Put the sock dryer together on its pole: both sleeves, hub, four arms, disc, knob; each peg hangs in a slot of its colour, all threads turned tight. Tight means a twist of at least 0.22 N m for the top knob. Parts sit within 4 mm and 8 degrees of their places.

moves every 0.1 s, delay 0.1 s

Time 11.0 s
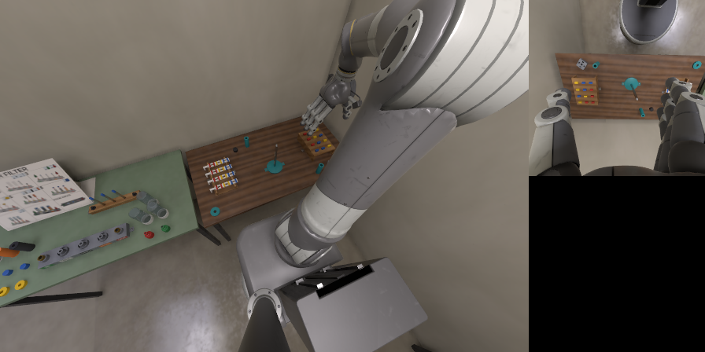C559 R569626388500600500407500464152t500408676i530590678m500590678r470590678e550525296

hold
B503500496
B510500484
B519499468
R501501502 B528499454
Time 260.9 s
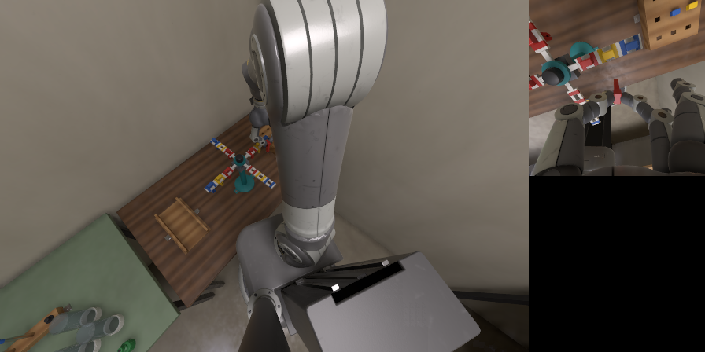C559 R506641372510599496584494554007t500484675i530597676m500515676r470594676e524523290

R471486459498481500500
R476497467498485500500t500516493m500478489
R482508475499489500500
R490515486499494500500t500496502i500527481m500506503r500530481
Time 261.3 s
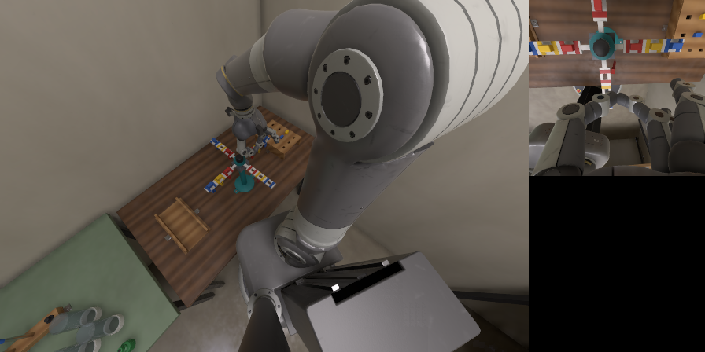C559 R495637356511599499567494574000t500490673i530597676m500507673r470594676e531521282

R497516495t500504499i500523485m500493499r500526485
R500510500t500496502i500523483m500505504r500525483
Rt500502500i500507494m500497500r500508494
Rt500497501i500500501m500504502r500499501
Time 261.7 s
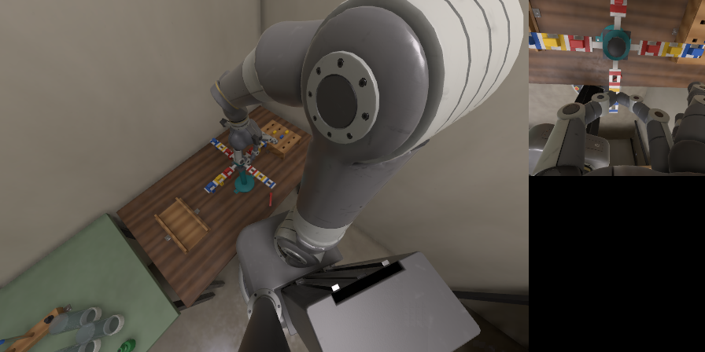C559 R493642354512599498565494576000t500488675i530621660m500509676r470621660e529522283

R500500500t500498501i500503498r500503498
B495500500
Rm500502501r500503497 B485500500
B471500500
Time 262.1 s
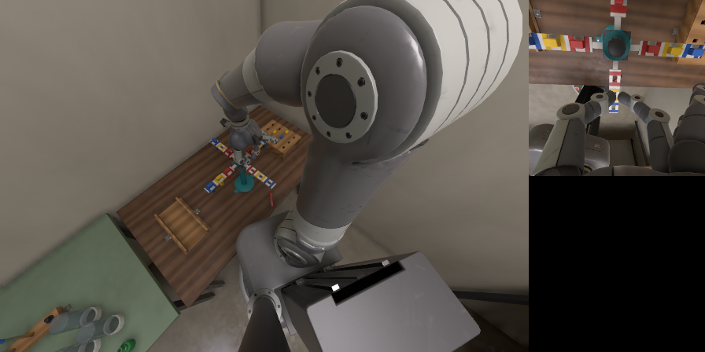C559 R493643354511599498565494576002t500486675i530624658m500512677r470625657e530522282

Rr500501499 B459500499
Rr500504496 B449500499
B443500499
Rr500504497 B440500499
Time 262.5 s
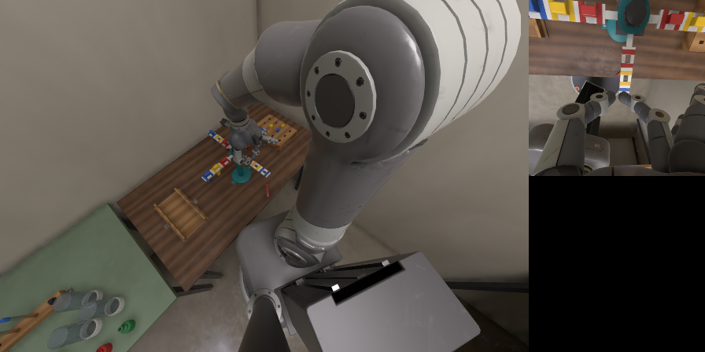C559 R493642354511599498565494576003t500486676i530624657m500512678r470622659e530522280

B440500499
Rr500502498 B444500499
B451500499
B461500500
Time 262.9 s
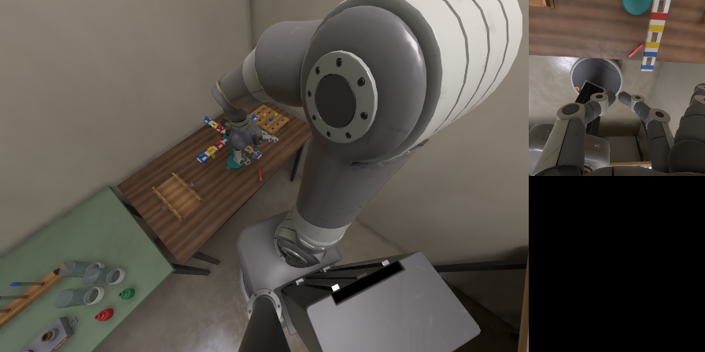C559 R493642354511599498565494576003t500486676i530624657m500512678r470625657e530522282

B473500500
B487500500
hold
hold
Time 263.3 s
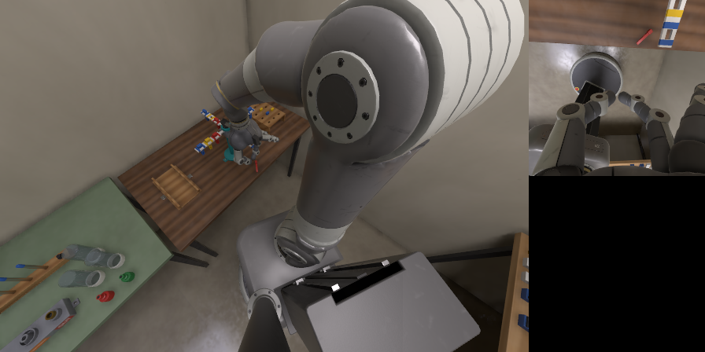C559 R493642354511599498565494576003t500486676i530624657m500512678r470625657e529522284

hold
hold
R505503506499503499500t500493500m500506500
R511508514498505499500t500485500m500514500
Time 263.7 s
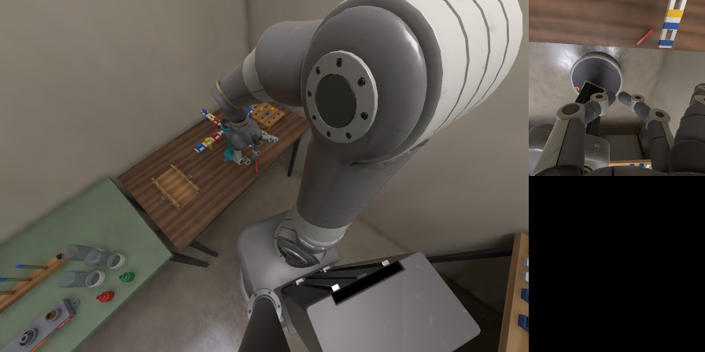C559 R493642354511599498565494576003t500486676i530624657m500513678r470625657e528522285

R515512521497507498500t500481500m500518500
R517514526496509497500
R518516532496511497500
R518517536496511498500
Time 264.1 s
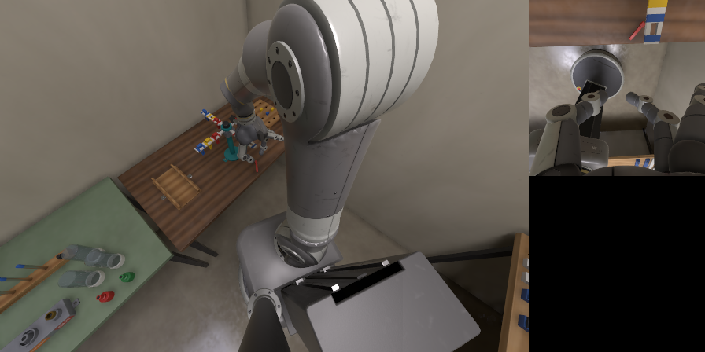C559 R500648364514599491574496567037t500468676i530624657m500529678r470625657e516525296

R519516538496511498500
R520516538496510498500
R520516538496510498500
R519516538495510498500
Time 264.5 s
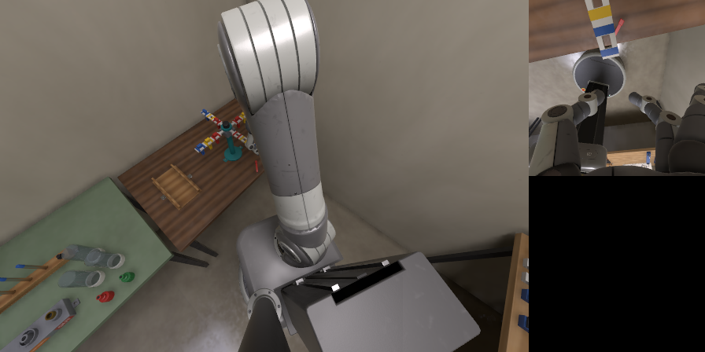C559 R509655380515597481584498554042t500466676i530625657m500531678r470625657e504534315

R518518537495510498500
R515522536495510498500
R509527531496511498500
R502533526496512499500
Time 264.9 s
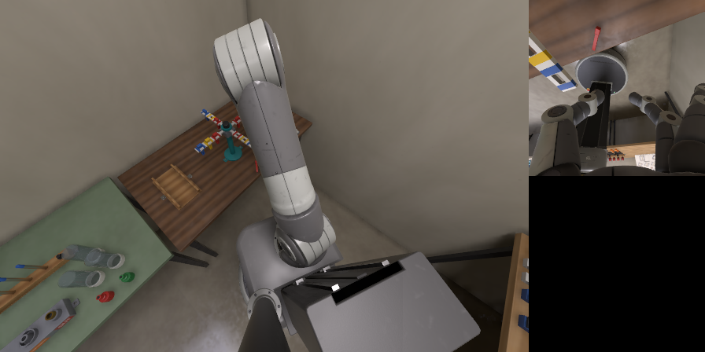C559 R516664396514594470591499540042t500466676i530625657m500531678r470625657e499549335

R492538517497511500500
R484541510498510500500
R479540503498508500500
R476538498499507500500
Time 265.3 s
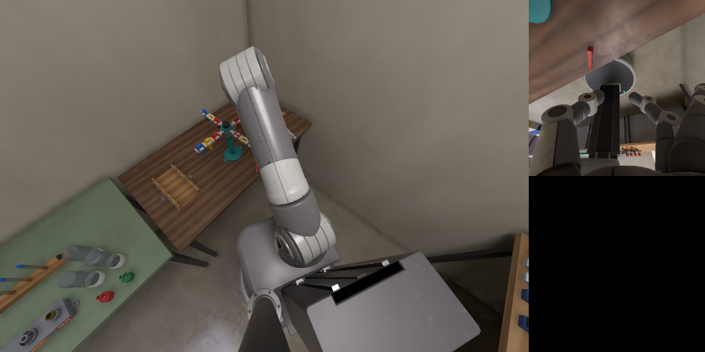C559 R512681403510592462597500525042t500466676i530625657m500531678r470625657e496564348

R473538495500507500500
R472537494501507500500
R475532493501506500500
R480525494501504501500
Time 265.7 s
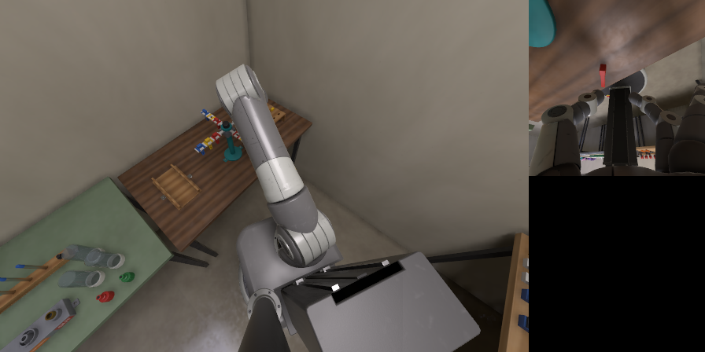C559 R500698401506592460599500515042t500466676i530625657m500531678r470625657e490574351

R487518496501502501500
R492514498500502500500
R496508498500501500500
hold
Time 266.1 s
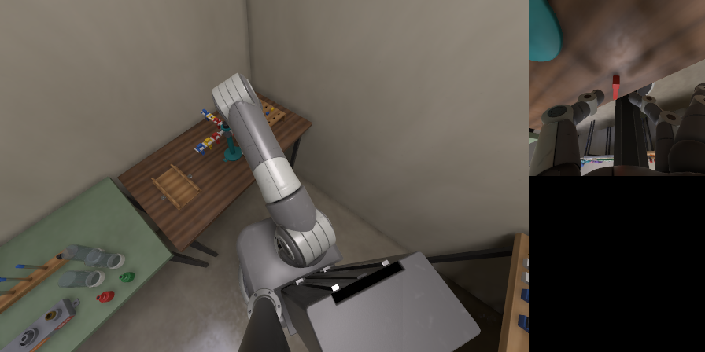C559 R495706399505591460599500511042t500466676i530625657m500531678r470625657e488578352

R500499500
hold
hold
R500503501
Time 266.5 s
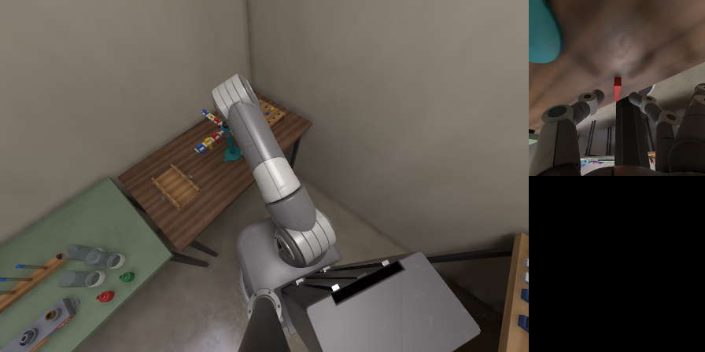C559 R494706399504592460599500511042t500466676i530625657m500531678r470625657e488577352

R501507502
R501511502
R501512501
R500511500
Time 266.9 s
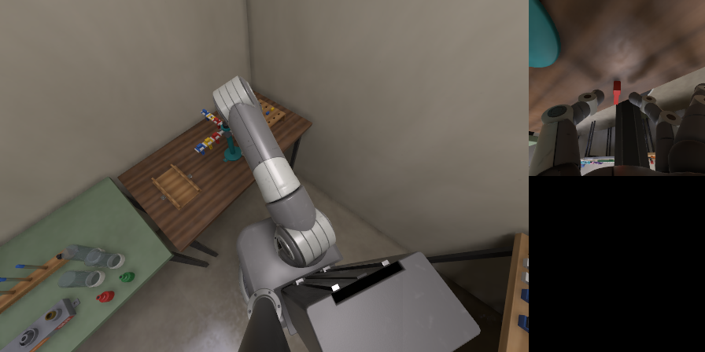C559 R495709400504592460599500511042t500466676i530625657m500531678r470625657e488581354

R500509500
R500507500
R500504500
hold
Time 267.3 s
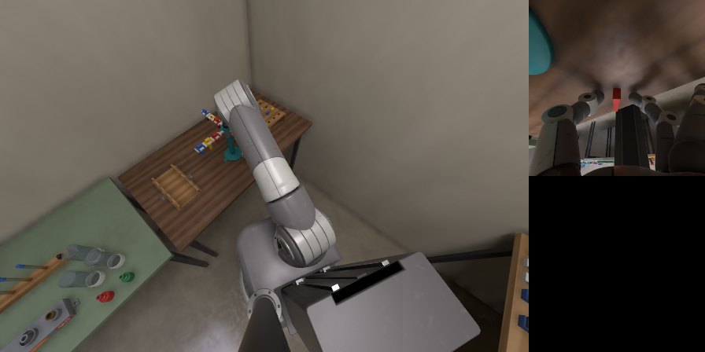C559 R495713400504592460599500511042t500466676i530625657m500531678r470625657e488583355

hold
Rt500504500m500495500
hold
hold
Rt500505500m500495500
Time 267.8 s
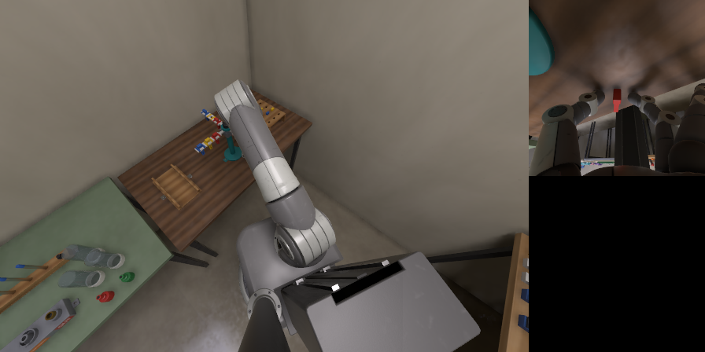C559 R494713400504592460599501511036t500468676i530625657m500527678r470625657e488583355

Rm500495500
Rt500505500m500495500
Rt500505500m500495500
Rt500505500m500495500
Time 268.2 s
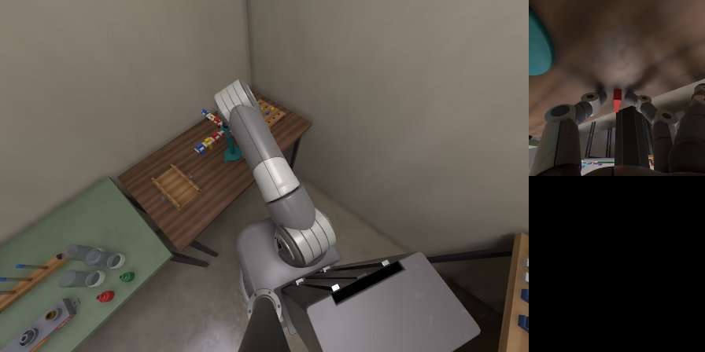C559 R494713400504592460599501511027t500471676i530625657m500522678r470625657e488582355

Rt500505500m500495500
Rt500505500m500495500
Rt500505500m500495500
Rt500505500m500495500
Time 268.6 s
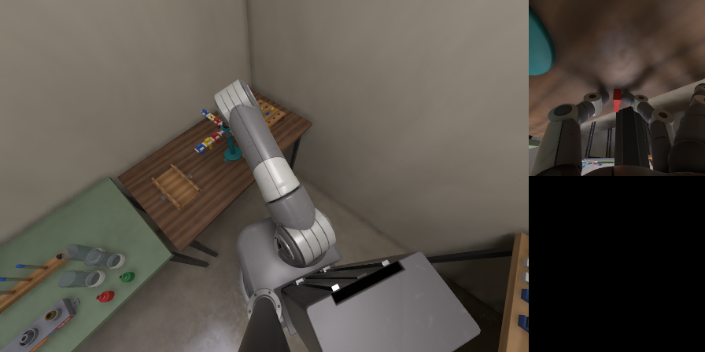C559 R494713400504592460599501511018t500475676i530625657m500517678r470625657e488582355

Rt500505500m500495500
Rt500505500m500495500
Rt500501500m500499500
Rt500506498i500499501m500491496r500497502
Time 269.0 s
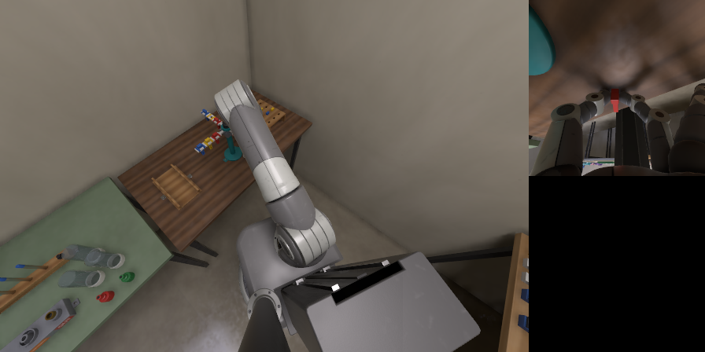C559 R494713400504592460599501511011t500478677i530625657m500513679r470625657e488582355

Rt500512495i500495504m500483491r500493506
Rt500516493i500492507m500477488r500493506
R501500500i500492506r500492506
R501497500t500515494i500492506r500492506
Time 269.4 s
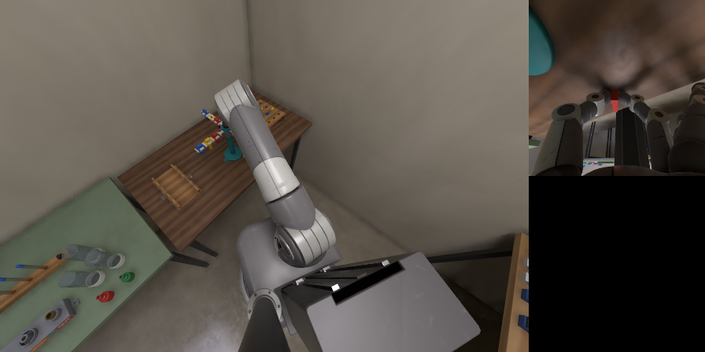C559 R494713400504592460599501511008t500480675i530619662m500511677r470619662e488582355

R500493500t500512496i500492506m500482492r500492506
R500491500t500508498i500492505m500488496r500492505
R500491499t500506498i500492505m500491496r500492505
R501491499i500492505m500490496r500492505
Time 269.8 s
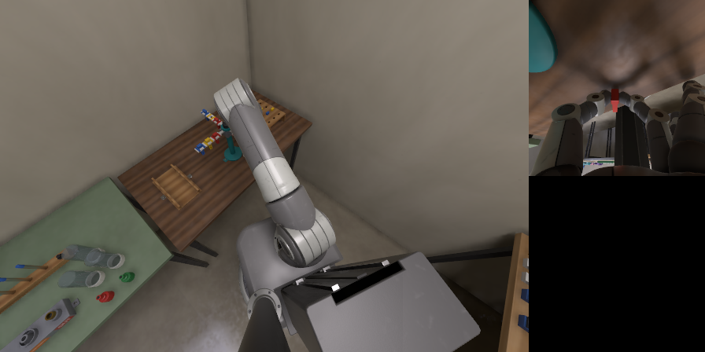C559 R495710400504592460599500511009t500480676i530609669m500512678r470609669e488580354

R500493500i500492505r500492505
Ri500492504r500492505
R500499500
hold
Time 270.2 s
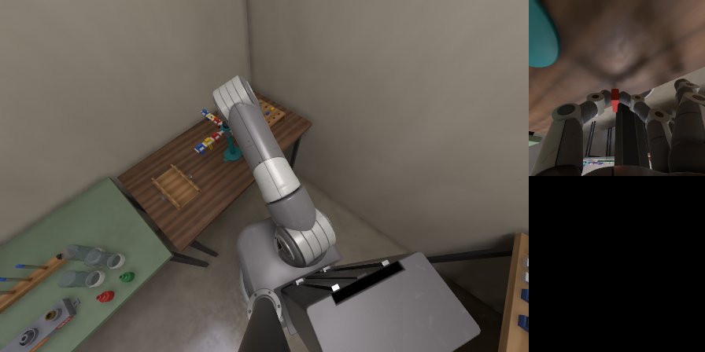C559 R495708400504592460599500511009t500479676i530600674m500512678r470600674e488579353

Ri500496502r500499500
hold
R500499501
R503493502500501500500r500498501
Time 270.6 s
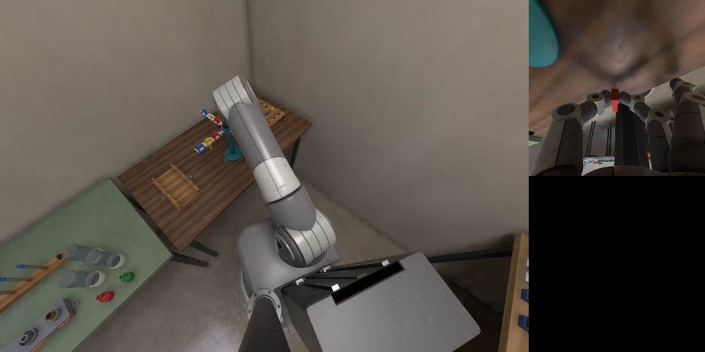C559 R495707400504592460599500511009t500479676i530595676m500512678r470598675e488579353

R507486504
R511479507499502500500
R514474510499503500500
R514470511501502500500t500507497m500488495r500499500
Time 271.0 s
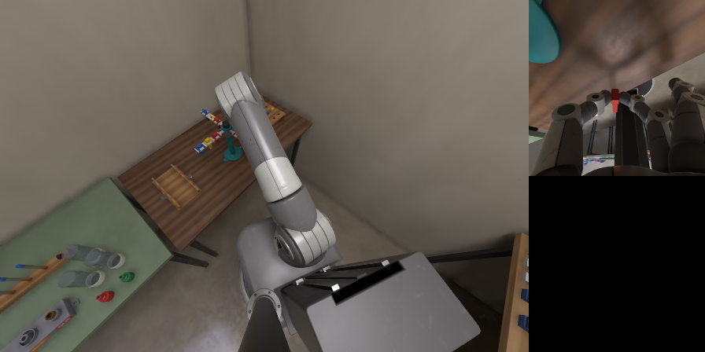C559 R499699403503591460600500508009t500479676i530595677m500512678r470596676e492575353

R512467510502500500500t500506498m500489496
R508462510505499501500
R504460511509498501500t500507498m500488495
R499459509513496502500t500506498m500489496
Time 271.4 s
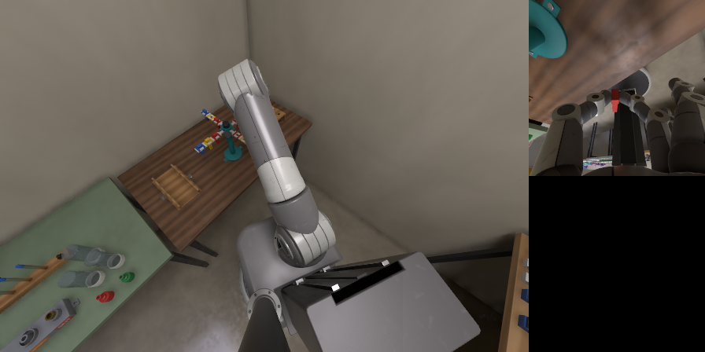C559 R503683408502595468600501509009t500479676i530595677m500512678r470595676e495564347

R493461506515494502500
R490466504517493503500
R489472503518492503500
R489476501518492504500t500507498m500488495
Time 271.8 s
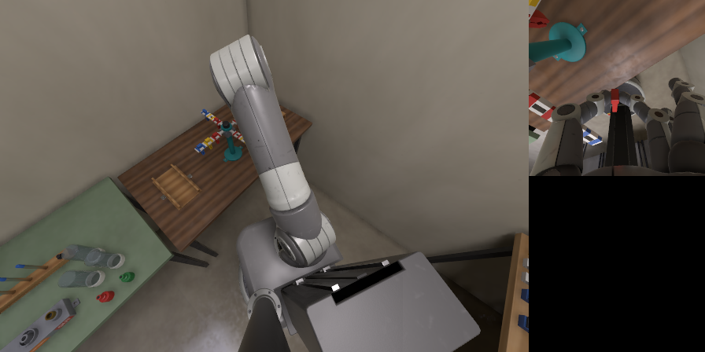C559 R499668411500600493598502520009t500479676i530595677m500512678r470595676e497547332

R490478499517493505500
R492480499517493505500t500509497m500486494
R493482499518492505500t500510496m500484492
R493483498517492506500t500512495m500482491
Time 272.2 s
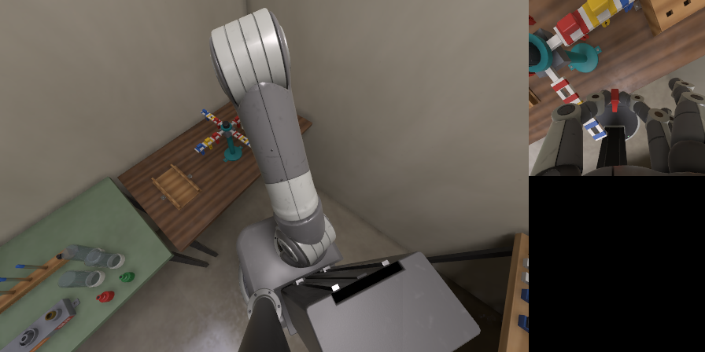C559 R495659411491598519595502532009t500479676i530595677m500512678r470595676e504535317

R494483497516492507500t500513495m500480490
R496484498516493507500t500515494m500478489
R497486498514494507500
R497488497513494507500
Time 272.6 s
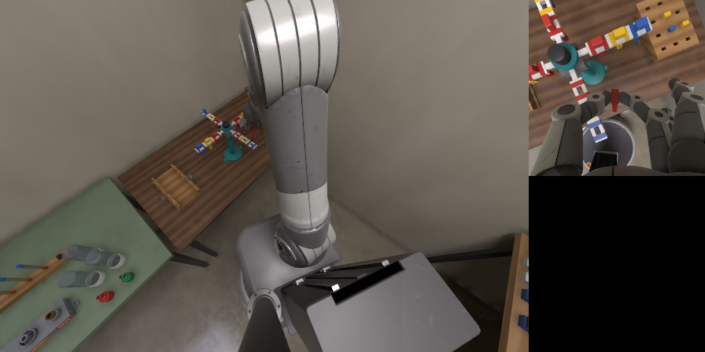C559 R492652411479589540590503543008t500480675i530595677m500511678r470595676e516528307

R497489497512494506500
R499491498510495506500
R499493498508495505500
R499494498507495505500
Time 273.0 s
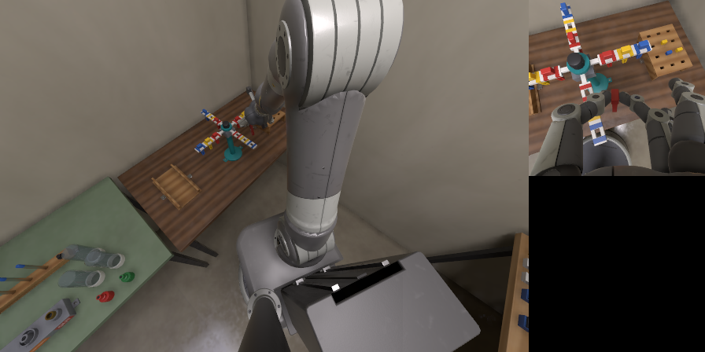C559 R491648410468580551586502551008t500480675i530595677m500511678r470595676e525525303

R498494498506495505500
R497494498506496505500
R495494498507496505500
R492493497508494506500t500511496i500499500m500482492r500499500
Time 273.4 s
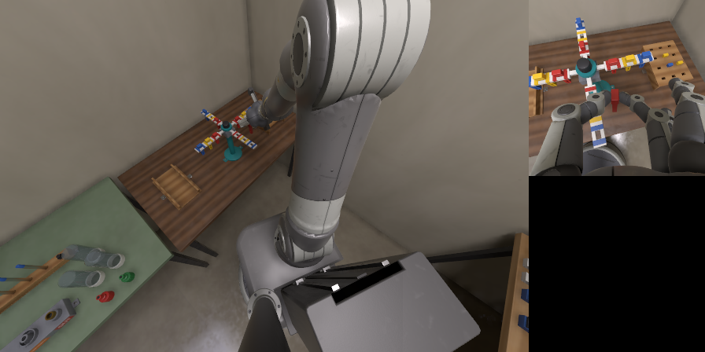C559 R490645409459572556583503556008t500480675i530595677m500511678r470595676e528525301

R489492495509493507500m500482491
R484492493510491508500t500513495m500480490
R479492492511490509500t500514495m500477489
R477494493510490509500i500501500r500501500
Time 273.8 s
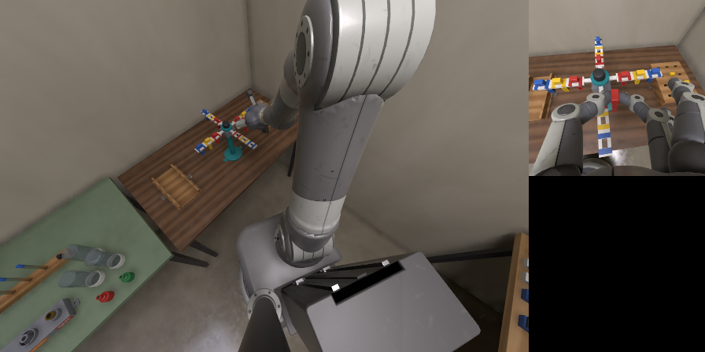C559 R482641406444558560574503567008t500480675i530594677m500511678r470594676e528525302

R477498493509490508500
R485506495505494505500
R495514498502498502500
R499511499t500513495m500479490
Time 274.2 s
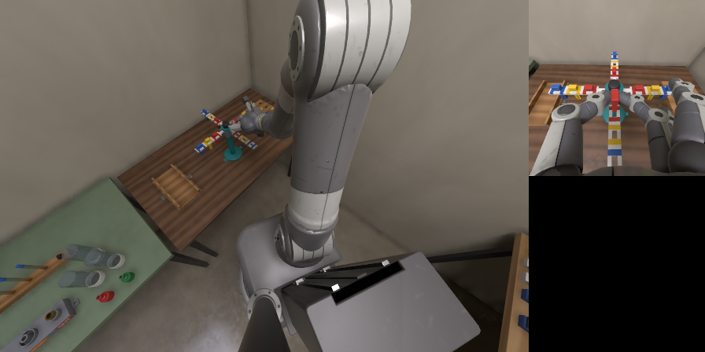C559 R476643404435548559568502573008t500480675i530595677m500511678r470595676e527527309

Rt500510496i500499500m500483492r500499500
Rt500507498m500488495
Rt500506498m500490495
hold
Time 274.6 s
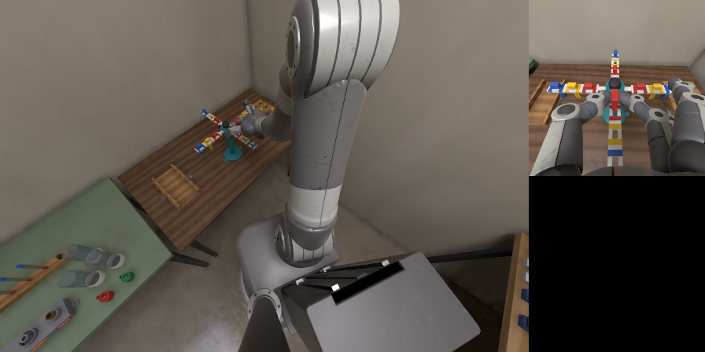C559 R476644404435548559568502573009t500479676i530594677m500512678r470594676e527528310

R500502500
R501505500501501500500
R501506500
R500506500
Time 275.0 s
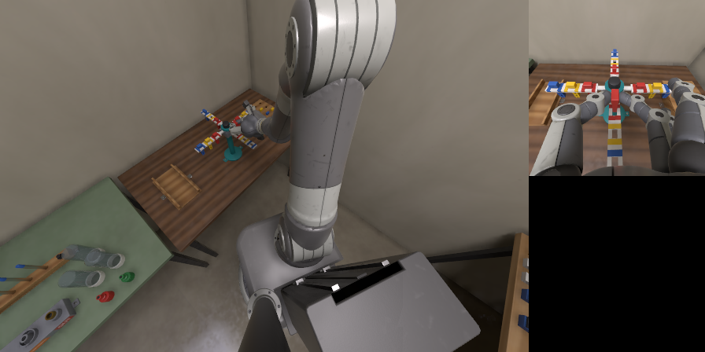C559 R476646404435547560568501573009t500480676i530594677m500512678r470594676e527528312

R499505500
R500506500
R500508500
R500511499
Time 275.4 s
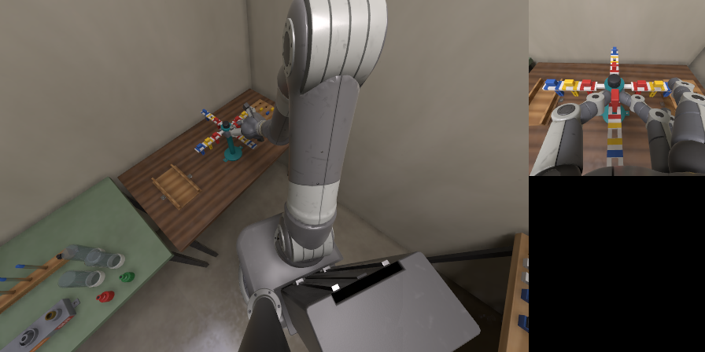C559 R476648404435547560568501573009t500480676i530594677m500512678r470594676e526529315

R500514499
R500518500
R500519500
R500517500
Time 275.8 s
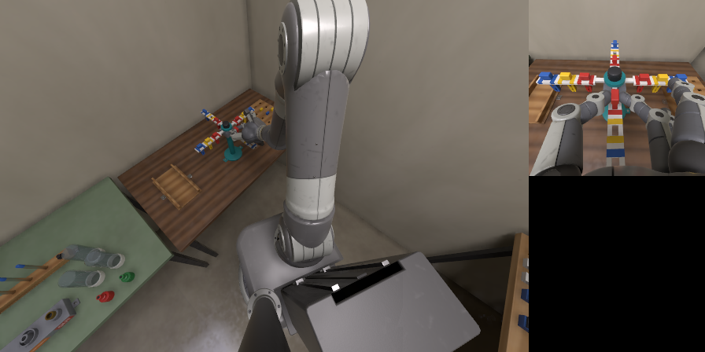C559 R476656404435547560568501573009t500480676i530594677m500512678r470594676e525533322

R500513499
R500509499
R500505500
R499502500
